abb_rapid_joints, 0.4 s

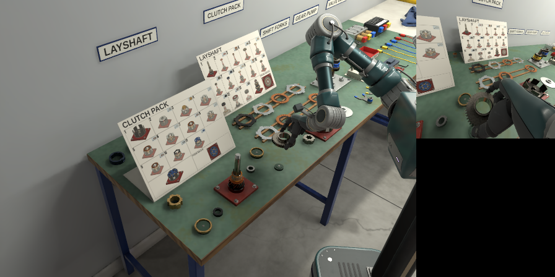R joints 124 24 -123 134 -99 98 15, 436 -114 124, 47 4 -88, 10 -100 0, 55, tips 15 -1 124, 15 94 125, 6 45 63, -10 43 56, -22 41 51. Torso joints 650. Base. Camera 610 920 930, 8 -78 -62, -100 -10 -1
MoveAbsJ [124.2,24.3,-123.3,133.5,-98.8,97.5,15.4], vmax, fine, tool0;
g_MoveTo 55.3;
Set_thumb [14.6,-1.0,124.5];
Set_index [15.1,93.9,125.2];
Set_middle [6.3,44.7,63.0];
Set_ring [-10.0,43.1,55.7];
Set_little [-21.9,41.5,50.8];
Set_torso [650.4];
Set_base [0.0,0.0,0.0];

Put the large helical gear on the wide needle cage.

MoveAbsJ [128.4,27.0,-121.7,131.7,-105.8,90.0,-3.9], vmax, fine, tool0;
g_MoveTo 40.2;
Set_thumb [17.3,26.0,124.4];
Set_index [17.0,67.0,125.2];
Set_middle [6.3,44.9,63.5];
Set_ring [-10.1,43.4,55.6];
Set_little [-21.2,40.6,51.2];
Set_base [0.1,0.2,0.0];
